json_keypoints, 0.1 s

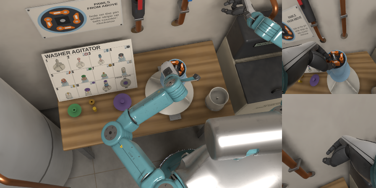R 569 -378 451, 67 47 -57, 58 -82 0, 7, tips 15 31 124, 15 62 126, 7 44 74. L 465 -69 337, 2 -41 -91, -100 -5 0, 3, tips 16 -33 125, 16 -58 126, 7 -44 70. Base. Camera 109 316 1541, 27 -17 -95, -52 -86 0
{"right": {"points": [488.3, -434.3, 519.6, 560.9, -366.6, 450.9, 576.5, -388.7, 450.9], "thumb": [15.3, 31.0, 124.4], "index": [15.2, 62.4, 125.5], "middle": [6.6, 43.7, 74.0]}, "left": {"points": [463.0, -20.6, 446.2, 453.8, -69.7, 336.5, 476.5, -68.7, 336.5], "thumb": [16.3, -33.4, 124.9], "index": [16.0, -58.0, 126.1], "middle": [6.7, -44.2, 69.6]}, "base": [0.0, 0.0, 0.000]}

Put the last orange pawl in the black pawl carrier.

{"right": {"points": [488.2, -434.5, 519.7, 560.9, -366.9, 451.0, 576.4, -388.9, 451.0], "thumb": [15.4, 30.8, 124.4], "index": [16.0, 62.2, 125.6], "middle": [6.6, 43.7, 73.3]}, "left": {"points": [463.2, -20.4, 442.4, 455.3, -69.7, 332.8, 475.3, -68.7, 332.7], "thumb": [17.0, -38.4, 123.8], "index": [15.9, -53.0, 124.9], "middle": [6.7, -44.1, 69.5]}, "base": [0.0, 0.1, 0.000]}
